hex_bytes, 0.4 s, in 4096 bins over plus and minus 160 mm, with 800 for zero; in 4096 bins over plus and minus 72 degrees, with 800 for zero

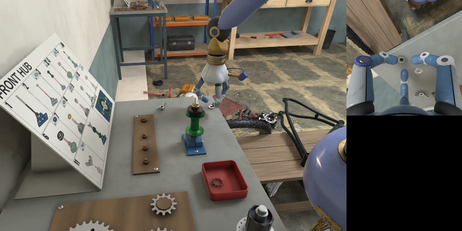R 134 427 764, 0 100 1, -79 1 -61, 31, tips 0 -23 133, 20 12 133, -20 12 132. Base. Camera 451, -1 53 85, 100 1 0

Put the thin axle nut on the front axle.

7A67D88B58008007F2C79800800800800800800800800800800800800
